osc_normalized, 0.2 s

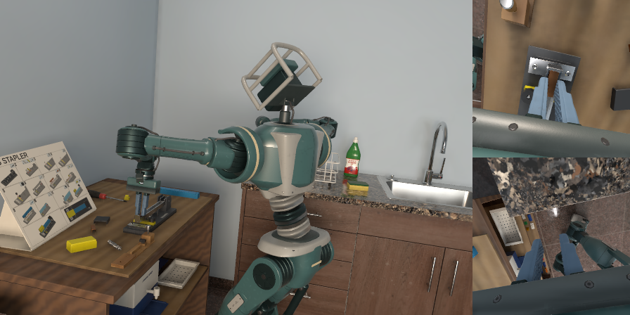R 356 -300 181, 0 0 -100, -86 -50 0, 25. L 375 330 79, -6 12 -99, 87 49 1, 12. Base. Camera -792 1170 577, 65 -74 -19, -74 -67 9

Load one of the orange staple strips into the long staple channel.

[0.000, 0.000, 0.000, 0.000, 0.000, 0.000, 0.55, 0.002, 0.006, 0.000, 0.000, 0.000, 0.000, 0.51, 0.000, 0.000, 0.000]
